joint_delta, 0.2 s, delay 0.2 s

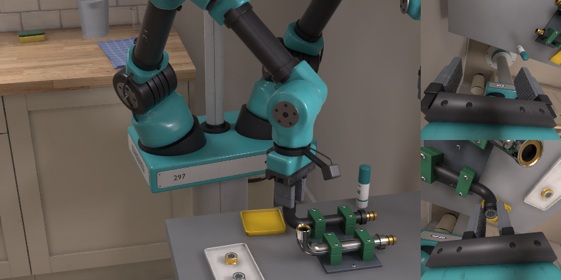R joints -23 40 105 -26 47 -167, 600 -62 98, 0 0 -100, 51 -86 0, 23. L joints -9 21 98 -22 66 19, 585 290 262, 0 0 -100, 0 -100 0, 94. Camera 1587 -550 730, -86 28 -42, 32 95 -2

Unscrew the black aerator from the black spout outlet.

R500500500500500500515
